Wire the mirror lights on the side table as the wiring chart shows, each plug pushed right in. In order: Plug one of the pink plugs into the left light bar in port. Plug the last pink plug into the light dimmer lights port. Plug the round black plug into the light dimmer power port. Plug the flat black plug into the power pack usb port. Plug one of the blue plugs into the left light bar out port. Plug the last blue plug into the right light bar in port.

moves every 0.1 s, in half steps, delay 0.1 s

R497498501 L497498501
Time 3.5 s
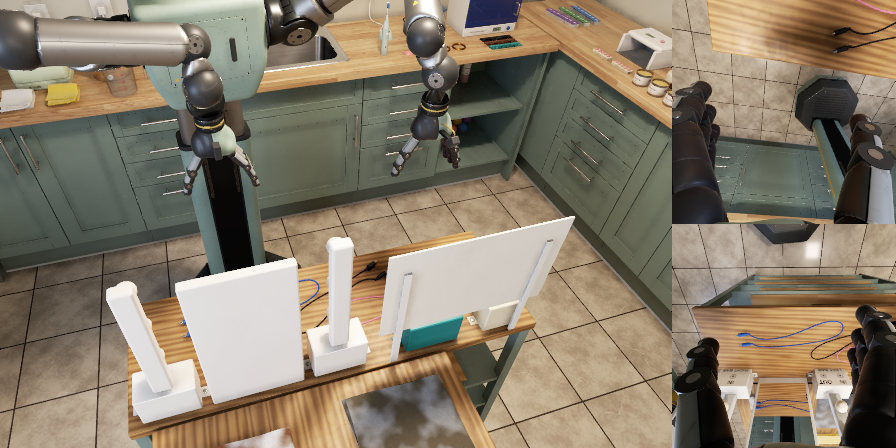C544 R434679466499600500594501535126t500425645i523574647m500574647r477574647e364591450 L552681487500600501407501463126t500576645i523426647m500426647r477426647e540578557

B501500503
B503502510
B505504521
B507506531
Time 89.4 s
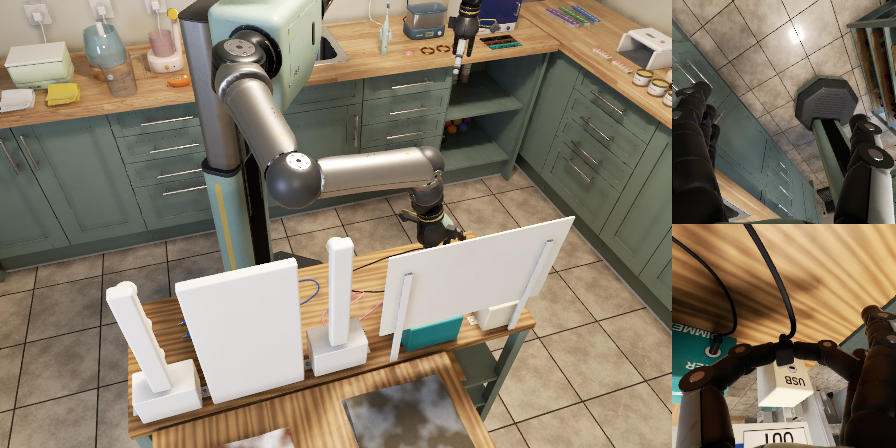C544 R564727450527596496562485577012t500485628i523578645m500514630r477578645e481639420 L597681623500600501470501405126t500576645i523426647m500426647r477426647e535578657

R560522491502538498500t500511493m500485492
R554526494502536498500t500512492m500482490
R547528495500536498500t500513492m500480489
R539530496500536498500t500514491m500478487
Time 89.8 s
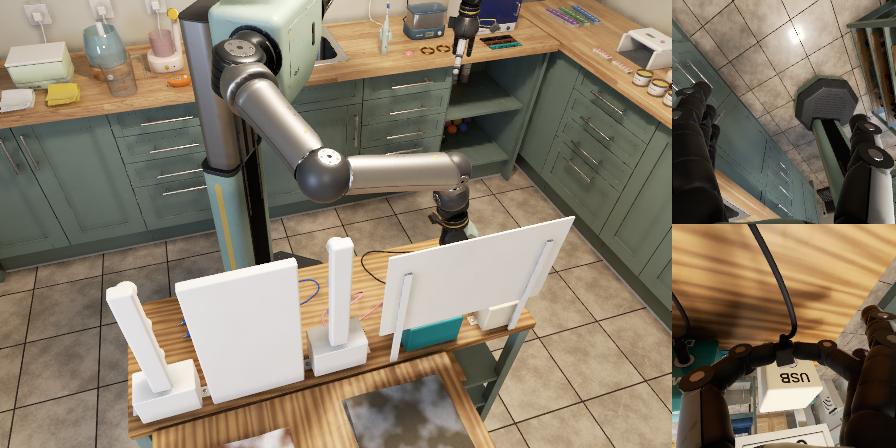C544 R577733448526596491581484556011t500485628i523578645m500514630r477578645e493643428 L597681623500600501470501405126t500576645i523426647m500426647r477426647e535578657

R531532497500536498500
R523530497498530498500t500516490m500477486
R518526499498524498500m500478487
R508514499500514498500t500514491i500499500m500479488
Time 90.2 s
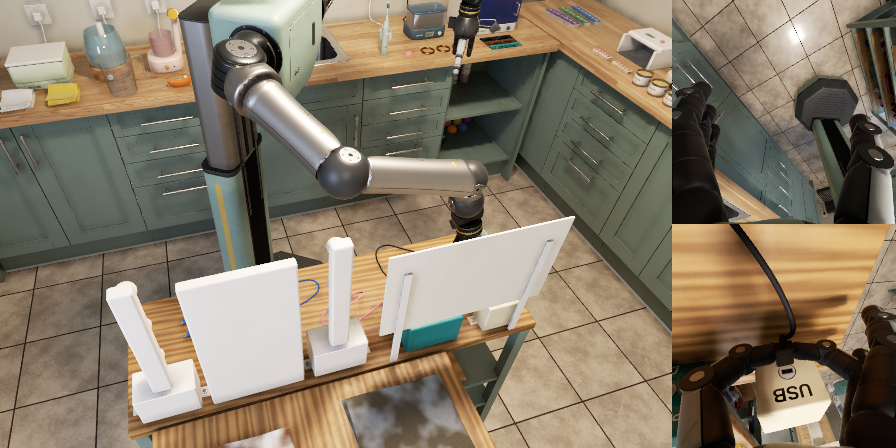C544 R585740447523596484593483534011t500485628i523578645m500514629r477578645e502647436 L597681623500600501470501405126t500576645i523426647m500426647r477426647e535578657

R500502500t500511494i500498501m500484493r500498501
Rt500507496i500497501m500490496r500497501
Ri500499500r500498501
Rm500489495
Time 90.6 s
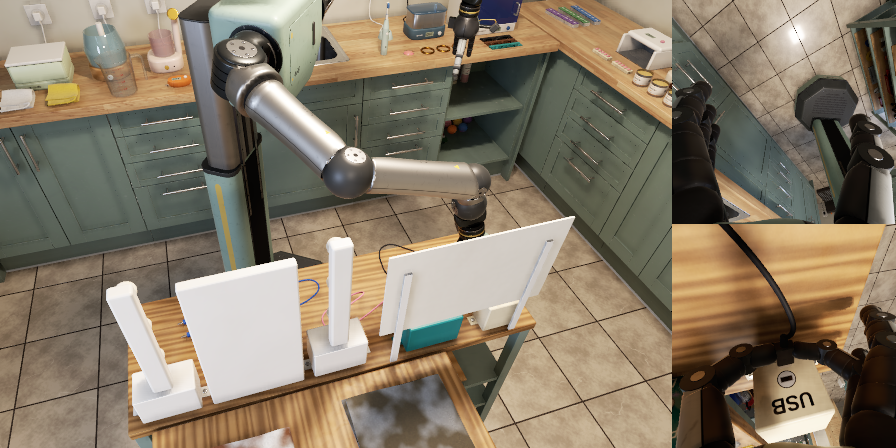C544 R587742447523596483594482528011t500486628i523577646m500514630r477577645e503649438 L597681623500600501470501405126t500576645i523426647m500426647r477426647e535578657

Ri500501499r500501500
R499498496498500500500
R500496490496498497500
R500496486497496495500
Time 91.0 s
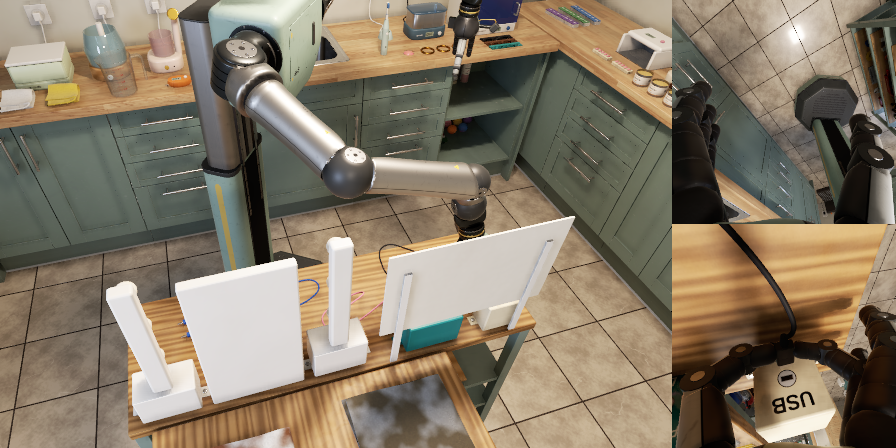C544 R587742446523596482594483528012t500485628i523576645m500515631r477577646e503649438 L597681623500600501470501405126t500576645i523426647m500426647r477426647e535578657

R501496484497496493500
R501496484497496495500
R501498484
R502500484
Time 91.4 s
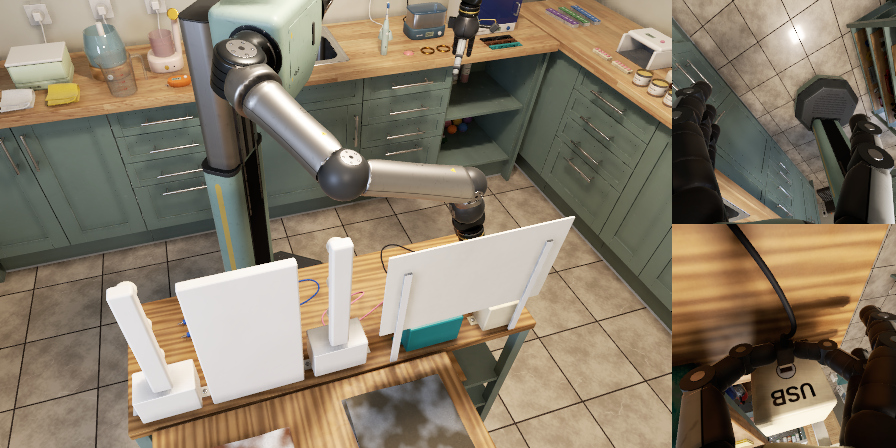C544 R587741443527594480593480531012t500485628i523576645m500515631r477577646e501648436 L596680623500600501470501405126t500576645i523426647m500426647r477426647e535578657

R504500486
R502500490
R501500492
R499500494
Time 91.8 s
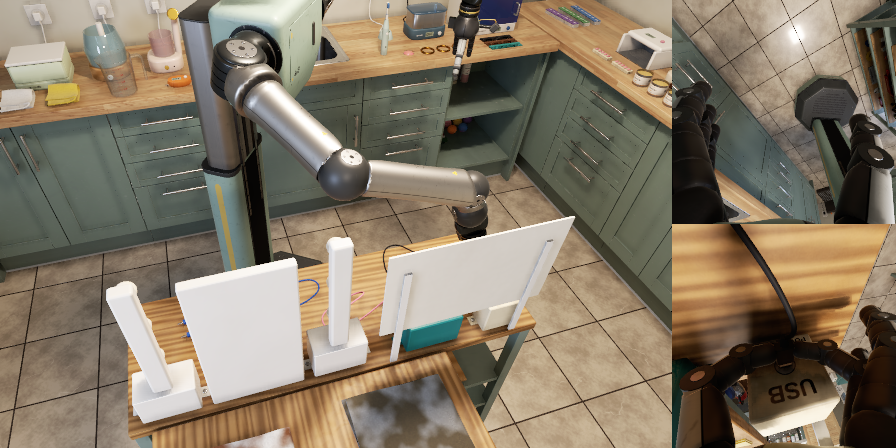C544 R588742440527594480593480532012t500485628i523576645m500515631r477577646e501648436 L597681623500600501470501405126t500576645i523426647m500426647r477426647e535578657

R499500494
R499500492t500509495i500501500m500486492r500501500
R499498492t500510494m500483491
R499498492t500512493m500481489
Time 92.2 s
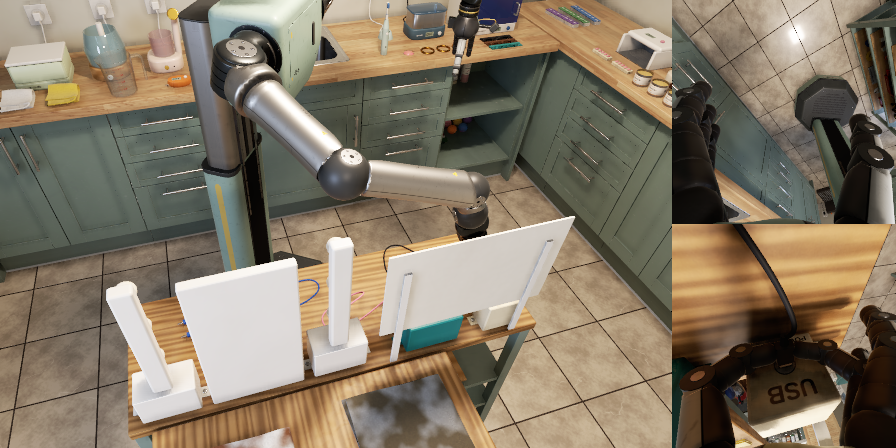C544 R589742439527594480593480532012t500485628i523577645m500515631r477578645e501649436 L596681623500600501470501405126t500576645i523426647m500426647r477426647e535578657

R500496490t500513492m500479487
R500496488t500514491m500477486e506492503
R500498486t500515491m500476485
R502498484
